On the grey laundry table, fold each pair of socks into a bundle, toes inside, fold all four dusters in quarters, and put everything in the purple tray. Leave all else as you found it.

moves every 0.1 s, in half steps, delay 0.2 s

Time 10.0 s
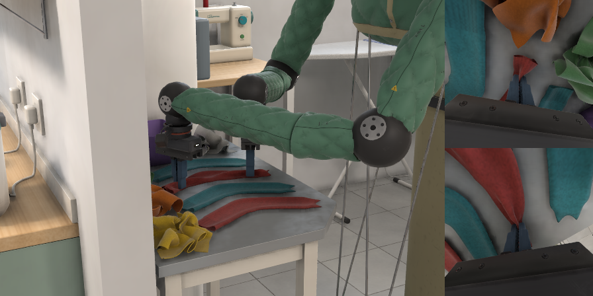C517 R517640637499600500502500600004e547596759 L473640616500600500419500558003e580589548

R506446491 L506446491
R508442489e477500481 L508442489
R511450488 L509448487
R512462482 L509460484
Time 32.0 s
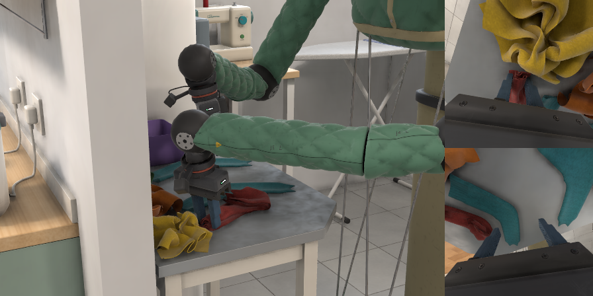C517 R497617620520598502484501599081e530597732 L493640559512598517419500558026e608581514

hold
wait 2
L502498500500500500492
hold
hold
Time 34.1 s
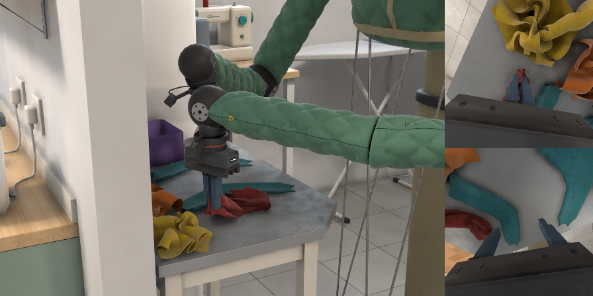C517 R497617620520598502484501599081e530597732 L496630562500600500422500563005e611579510

L532474531480508516500
L534478533480508516500
L535484538483508515500
L535488538485508515500
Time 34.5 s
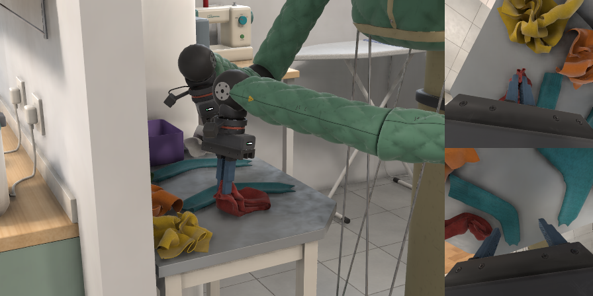C517 R497617620520598502484501599081e529597732 L501625566489599488425500566005e615578507

L536494536484506517500
L538498536482506517500
L538500536482508517500
L534504535484508519500e511506504
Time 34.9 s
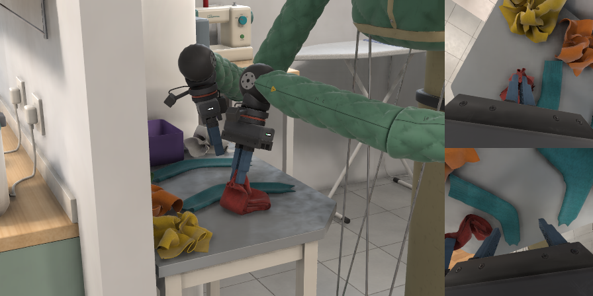C517 R497617620520598502484501599081e529597732 L509622575475594476429500571005e619580508

L530510533484508519500
L529512528484508517500
L527518526484508517500
L524520523484506519500
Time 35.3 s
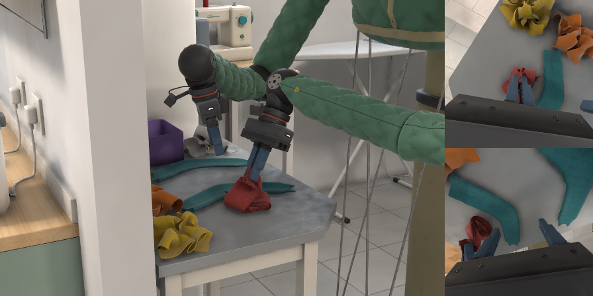C517 R497617620520598502484501599081e529597732 L516623582461586466433500574005e623582509

L520522520484506519500
L517524518484508519500e509504506
L512526511486508520500e508502502
L507526507486508518500e508504502
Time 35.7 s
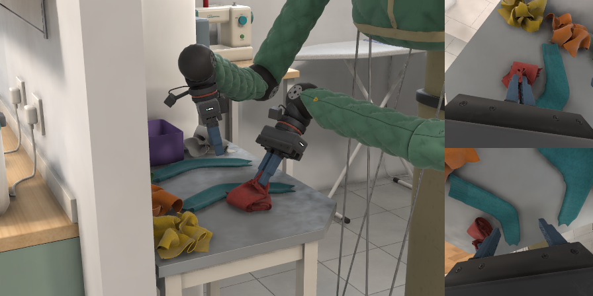C517 R497617620520598502484501599081e529597732 L521627587450577459436500577005e627585512

L505516505492504511500e504504503
hold
hold
hold
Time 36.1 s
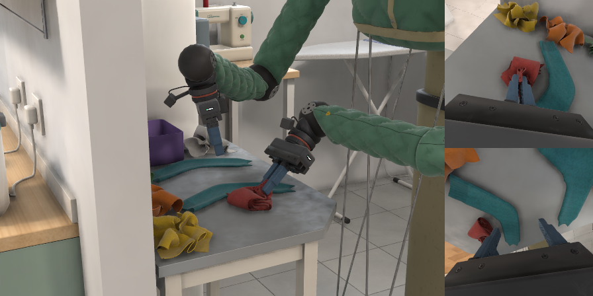C517 R497617620520598502484501599081e529597732 L523633589439564454441500580005e629586512

R502496500499500504496e489494502 L497486495506500491500
R504496499498500510492e482486511 L494472491514500482500
R504498499498500512500e477482514 L490462488517500477500
R504498499500500510496e475484513 L490460488517502477500
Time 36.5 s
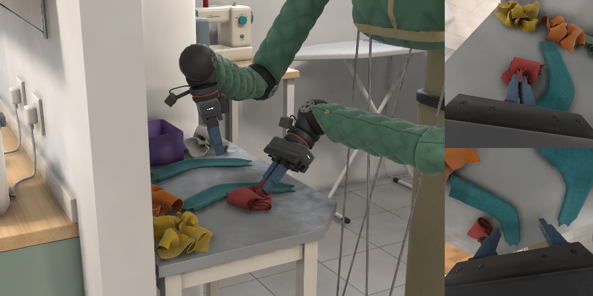C517 R497617620518598502484501599077e529597733 L522631588441568456440500580005e629585512

R504498499500500510500e475484511 L487462483517500477500
R506496499498500512496e477484512 L486470481517500477500
R506496499498500512500e477482512 L479478475523502476500
R507498497498500510496e478484506 L471486472529504477500
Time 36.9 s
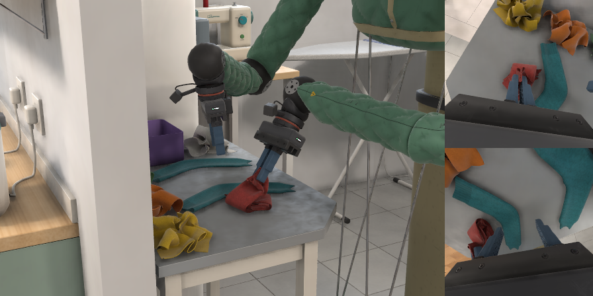C517 R497617619511599502484500599069e524593736 L520625585452581465440500580005e626581508

R505498495498500510500e485490501 L464488464531502478500
R505498495498500512496 L459490459533502478500
R506498489495500515500 L458492457533504478500
R509500484491500516496 L461494461533504478500
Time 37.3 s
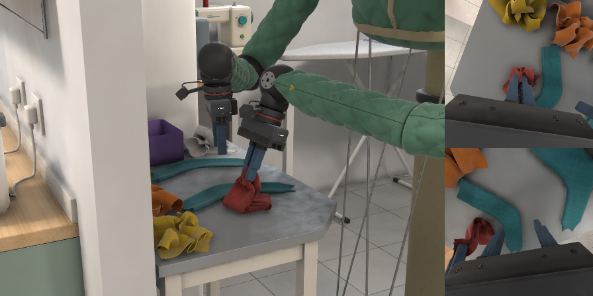C517 R498617619502600500484500599057e521590739 L512621578469594485441493581005e623576502

R513502478486500518500 L464500464530506482500
R514504472486500520496 L469510469528510485500
R515506466488500520500 L471522470527512489500
R516506462486500520496 L470532467529514490500
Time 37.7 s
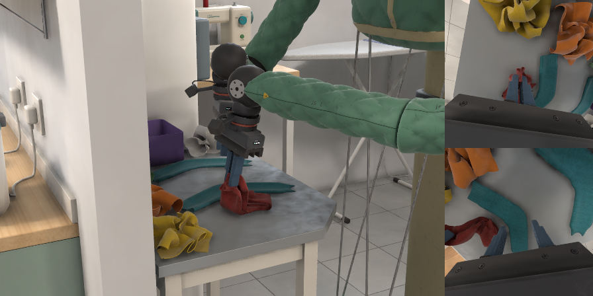C517 R500618614489599493484506598049e522591740 L504622569483598508443484580005e620571498

R515506464486500518500 L471536470529514490500
R513506468488500518496 L477536475527512489500
R511506474488498520500 L482530480527512489500
R510502482486498518500 L486522487526510491500
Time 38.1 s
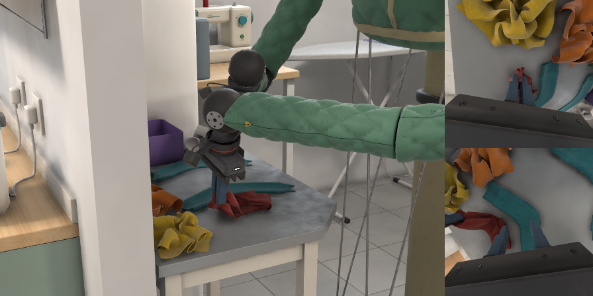C517 R503620606476596484483512598041e526594738 L498629563494595530449471581005e618570498

R506500493492500511500 L493510494515506495500
R502498500 L498502500
hold
hold
